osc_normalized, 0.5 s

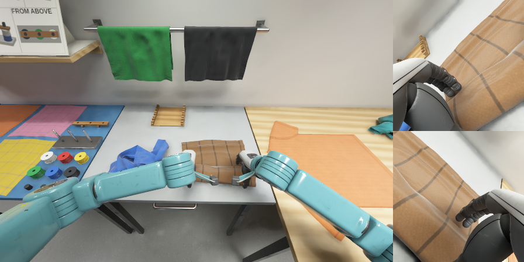R 466 -166 788, 0 0 -100, 100 -1 0, 80, tips 15 -1 125, 21 94 126, 5 94 125. L 469 25 788, 0 0 -100, -100 1 0, 79, tips 15 1 125, 21 -93 126, 4 -94 125. Base. Head 0 45. Camera 180 0 1290, 71 0 -71, 0 -100 0

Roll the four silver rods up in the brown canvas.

[0.000, -0.006, 0.103, 0.000, 0.000, 0.000, -0.07, 0.004, 0.093, 0.000, 0.000, -0.094, 0.000, -0.006, -0.112, 0.000, -0.011, 0.001, 0.101, 0.001, 0.012, 0.000, -0.04, 0.000, -0.092, 0.000, 0.000, 0.108, 0.000, 0.001, 0.111, 0.000, 0.000, 0.000, 0.000, 0.000, 0.000]
